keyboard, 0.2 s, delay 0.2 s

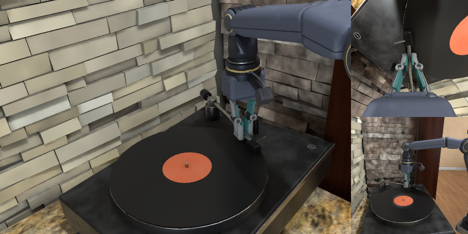R 103 369 596, 0 100 0, -97 0 -26, 8. Camera 535, -5 47 88, 99 11 0

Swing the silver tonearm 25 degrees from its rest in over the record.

> z23
